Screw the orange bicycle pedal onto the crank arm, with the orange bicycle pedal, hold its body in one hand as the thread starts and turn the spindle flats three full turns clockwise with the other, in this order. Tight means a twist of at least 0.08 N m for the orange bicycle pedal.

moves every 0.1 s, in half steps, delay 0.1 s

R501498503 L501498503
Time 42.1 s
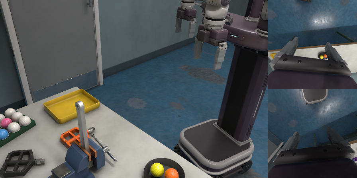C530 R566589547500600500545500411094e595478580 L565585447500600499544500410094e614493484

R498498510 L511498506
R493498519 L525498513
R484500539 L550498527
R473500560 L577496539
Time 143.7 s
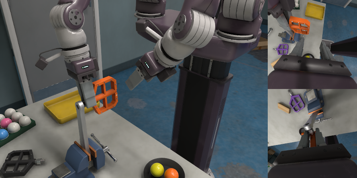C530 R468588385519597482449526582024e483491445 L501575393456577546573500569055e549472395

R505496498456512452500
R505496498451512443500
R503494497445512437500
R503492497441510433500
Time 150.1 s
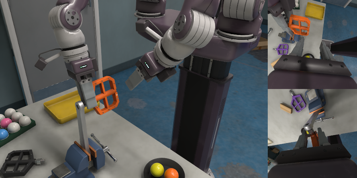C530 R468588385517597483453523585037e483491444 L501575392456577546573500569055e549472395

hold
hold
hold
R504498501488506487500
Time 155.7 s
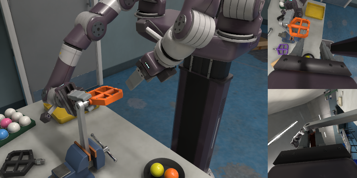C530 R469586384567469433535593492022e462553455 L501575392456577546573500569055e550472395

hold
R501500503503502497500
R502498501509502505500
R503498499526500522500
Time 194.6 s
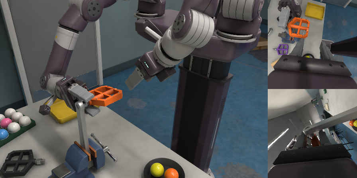C530 R472586380569493428522597511042e460536451 L501575393456577546573500569055e550472396

hold
R493498512
R483500523
R472502535
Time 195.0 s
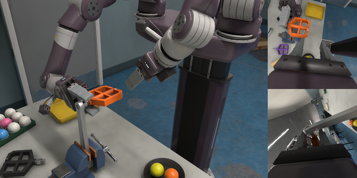C530 R471586381569493428522597512042e460536452 L501575392456577546573500569055e550472396

R468502541
R460502549
R453502557500500500503
R449502573
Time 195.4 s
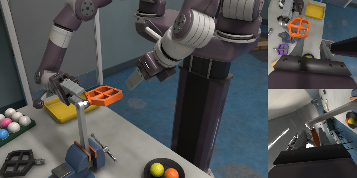C530 R462587391569493428522597512042e455537458 L501575393456577546573500569055e550472396

R452504584
R460504583
R474502571
R489500541
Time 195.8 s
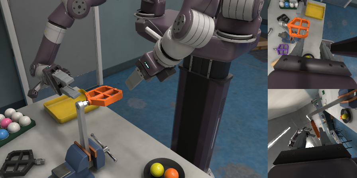C530 R452589408568493427522597512045e448538469 L501575393456577546573500569055e550472396

hold
R504498501
hold
hold
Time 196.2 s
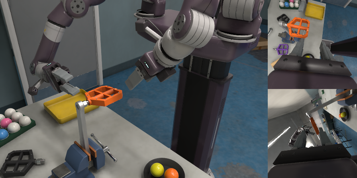C530 R451589411569493428522597512045e446538472 L501575393456577546573500569055e550472396

hold
hold
hold
hold
hold
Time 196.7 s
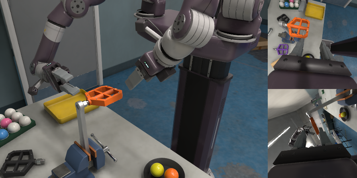C530 R451589411569493428522597512045e446538472 L501575393456577546573500569055e550472396

hold
hold
hold
hold
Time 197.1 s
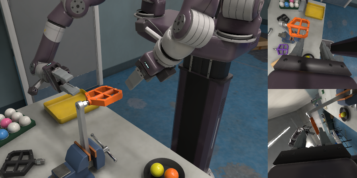C530 R451589411569493428522597512045e446538472 L501575393456577546573500569055e550472396

done
